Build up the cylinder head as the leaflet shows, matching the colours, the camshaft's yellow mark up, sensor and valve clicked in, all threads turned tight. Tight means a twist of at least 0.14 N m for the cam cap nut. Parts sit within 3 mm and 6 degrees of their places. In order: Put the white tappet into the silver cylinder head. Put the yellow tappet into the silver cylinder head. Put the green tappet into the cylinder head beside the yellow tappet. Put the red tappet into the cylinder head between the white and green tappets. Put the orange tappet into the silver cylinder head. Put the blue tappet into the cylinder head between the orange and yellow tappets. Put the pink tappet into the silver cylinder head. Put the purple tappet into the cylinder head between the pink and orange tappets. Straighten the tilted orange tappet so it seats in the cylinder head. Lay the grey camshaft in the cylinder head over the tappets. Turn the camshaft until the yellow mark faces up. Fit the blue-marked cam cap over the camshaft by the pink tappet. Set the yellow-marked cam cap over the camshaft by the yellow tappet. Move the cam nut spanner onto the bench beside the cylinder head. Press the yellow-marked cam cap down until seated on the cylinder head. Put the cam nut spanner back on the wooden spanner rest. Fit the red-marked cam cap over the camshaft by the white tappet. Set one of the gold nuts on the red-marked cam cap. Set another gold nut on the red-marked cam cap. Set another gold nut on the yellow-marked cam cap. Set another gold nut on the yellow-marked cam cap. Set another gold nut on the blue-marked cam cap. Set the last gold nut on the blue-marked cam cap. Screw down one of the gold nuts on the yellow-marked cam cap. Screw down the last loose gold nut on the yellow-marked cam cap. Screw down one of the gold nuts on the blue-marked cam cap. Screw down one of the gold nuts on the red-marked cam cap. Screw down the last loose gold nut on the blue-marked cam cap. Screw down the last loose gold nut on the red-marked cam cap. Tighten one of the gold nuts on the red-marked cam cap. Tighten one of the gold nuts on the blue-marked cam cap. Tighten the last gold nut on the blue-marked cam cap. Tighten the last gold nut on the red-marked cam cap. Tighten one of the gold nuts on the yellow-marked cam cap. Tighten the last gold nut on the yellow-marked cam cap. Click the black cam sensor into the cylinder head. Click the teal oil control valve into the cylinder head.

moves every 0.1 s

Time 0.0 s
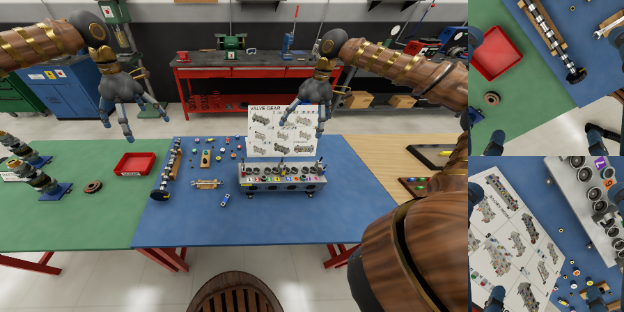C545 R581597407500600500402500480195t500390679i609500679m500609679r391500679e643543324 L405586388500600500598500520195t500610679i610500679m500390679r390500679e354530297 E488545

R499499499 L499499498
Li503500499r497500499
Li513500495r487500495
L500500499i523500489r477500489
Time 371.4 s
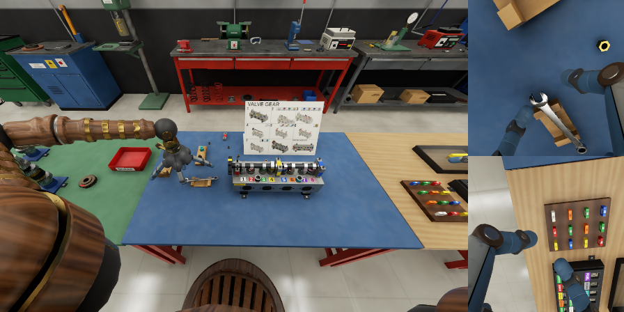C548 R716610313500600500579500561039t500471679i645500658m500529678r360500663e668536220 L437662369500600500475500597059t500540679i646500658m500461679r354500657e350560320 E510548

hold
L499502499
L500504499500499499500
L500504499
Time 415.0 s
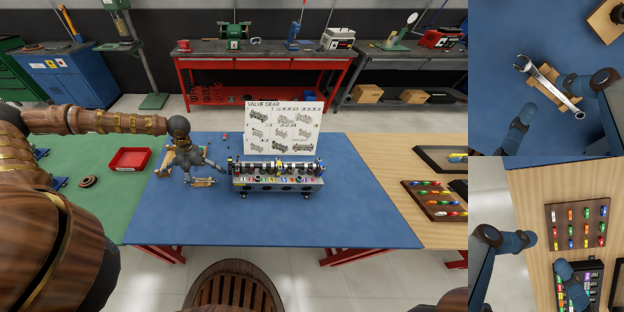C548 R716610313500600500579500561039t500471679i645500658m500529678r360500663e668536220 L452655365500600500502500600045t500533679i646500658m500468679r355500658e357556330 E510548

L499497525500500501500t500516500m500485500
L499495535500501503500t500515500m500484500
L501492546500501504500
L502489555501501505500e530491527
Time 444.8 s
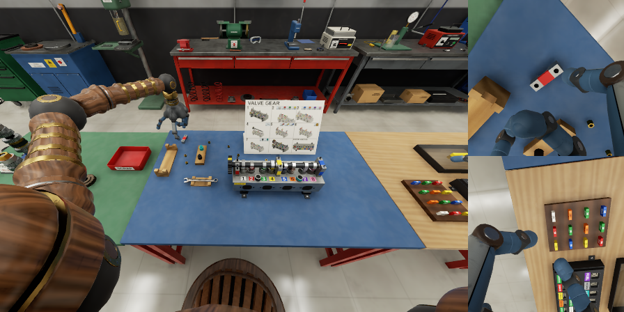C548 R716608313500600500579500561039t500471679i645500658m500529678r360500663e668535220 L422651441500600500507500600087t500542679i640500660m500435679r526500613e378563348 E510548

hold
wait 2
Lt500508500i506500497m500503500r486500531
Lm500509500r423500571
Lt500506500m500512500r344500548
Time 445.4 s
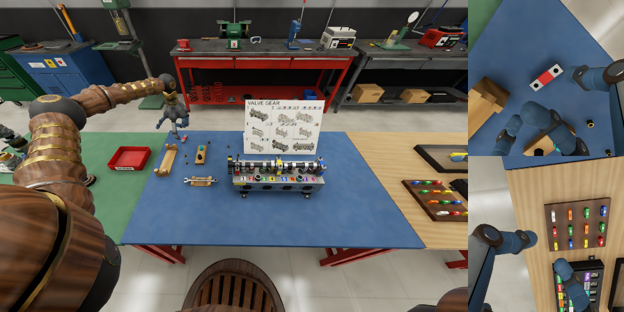C548 R716608313500600500579500561039t500471679i645500658m500529678r360500663e667535220 L422651441500600500507500600090t500548679i646500657m500438679r510500648e377563348 E510548

Lm500512500r344500509
Lt500492498i497500503m500511497r398500477
Lt500500499i499500500m500502500r460500476
L499500499t500502500m500501500
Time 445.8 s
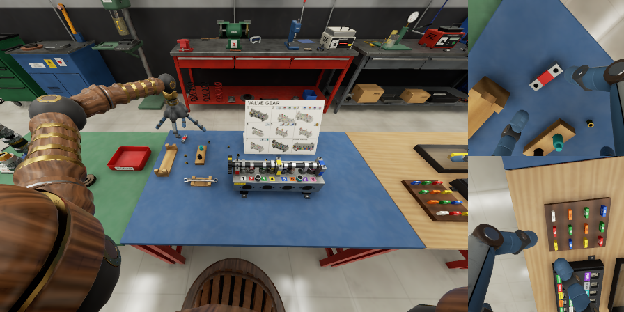C548 R716608313500600500579500561039t500471679i645500658m500529678r360500663e667535220 L422651441500600500507500600075t500545678i645500658m500451678r359500661e377563348 E510548

L498504500i501500499
L497507500i503500497
L498506500i503500497
Li505500496
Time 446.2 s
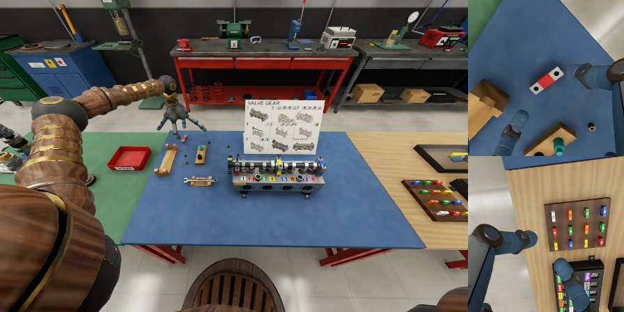C548 R716608313500600500579500561039t500471679i645500658m500529678r360500663e667535219 L421654442500600500507500600080t500550678i642500661m500450679r354500657e378564348 E510548

hold
Li505500496
L499500499i504500497
L499505498i502500498
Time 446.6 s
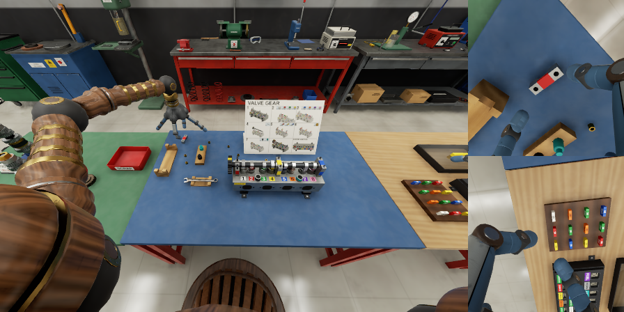C548 R716608313500600500579500561039t500471679i645500658m500529678r360500663e667535220 L421654442500600500507500600080t500550678i646500658m500450679r354500657e378564348 E510548

L499512498
L499519498500499500500
L500523498
L500521498e505511503
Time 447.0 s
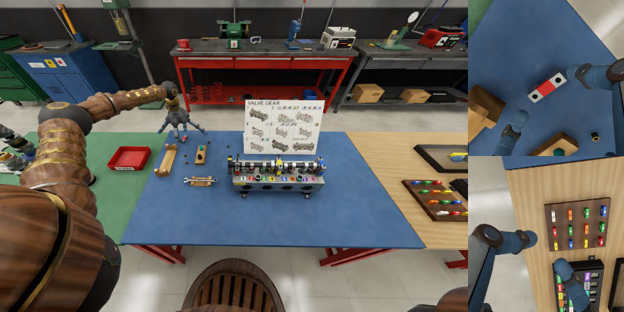C548 R716608313500600500579500561039t500471679i645500658m500529678r360500663e667535220 L421661441500600500506500600080t500550678i644500659m500450679r354500657e378569348 E510548

L499515498
L499506499
L499502498
hold
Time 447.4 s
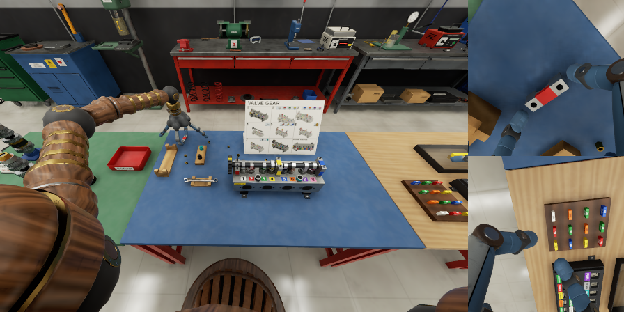C548 R716608313500600500579500561039t500471679i645500658m500529678r360500663e667535219 L422666441500600500506500600080t500550678i644500659m500450679r354500657e378571348 E510548

hold
L499500500t500498500i502500498m500503500
Lt500496500m500505500
L499500499
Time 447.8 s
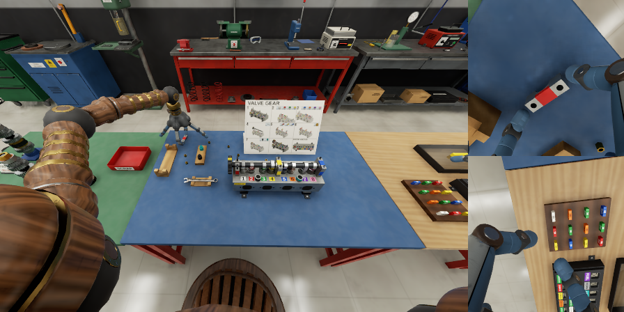C548 R716608313500600500579500561039t500471679i645500658m500529678r360500663e667535219 L421666441500600500506500600074t500547678i643500660m500453679r354500657e378571349 E510548

Lt500496500m500505500
Lt500496500m500505500
Lt500496500m500505500
Lt500496500m500505500
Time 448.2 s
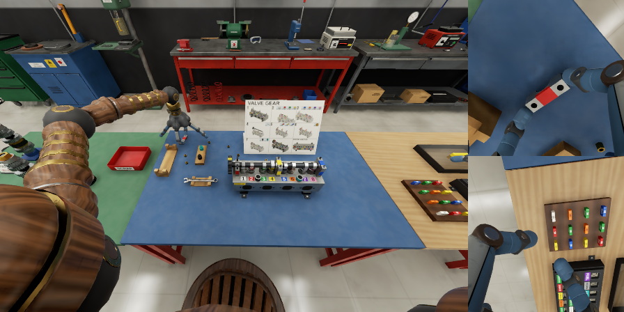C548 R716608313500600500579500561039t500471679i645500658m500529678r360500663e667535220 L421666441500600500506500600064t500542678i643500660m500459679r354500657e378571348 E510548

Lt500496500m500505500
Lt500501500m500505500
Lt500499500i502500498m500503499r501500501
Lt500495498i499500501m500507497r504500504
L499499499t500493498i494500505m500508497r508500506
L499493499t500492498i492500507m500508497r508500506
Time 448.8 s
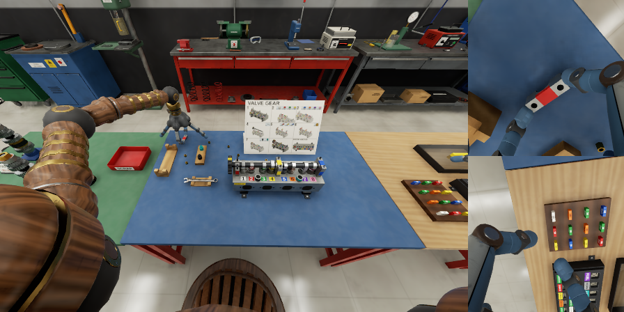C548 R716608313500600500579500561039t500471679i645500658m500529678r360500663e667535220 L421666441500600500506500600060t500541679i641500662m500461679r358500660e378571348 E510548

L501486498t500493498i491500507m500508497r508500506
L508479492i492500505r508500506
L517476484i495500503m500509497r508500505e496484498
L527474475500499500500i497500502r508500505e496481497
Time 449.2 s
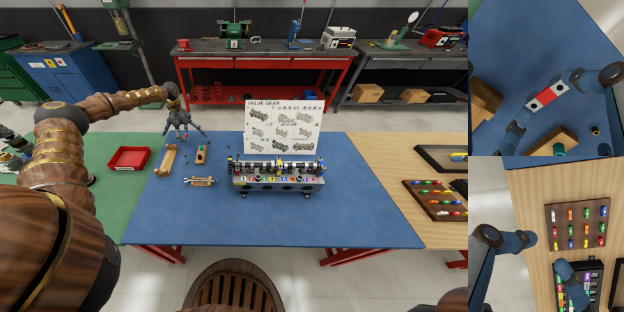C548 R716608313500600500579500561039t500471679i645500658m500529678r360500663e668535219 L425658437500600500506500600060t500541679i628500672m500461679r368500668e376566347 E510548

L534472468r508500505e496479496
L538472464500498499500r508500504e497481497
L540471462r508500504e499482498
L541470461499498500500r507500504e503480500
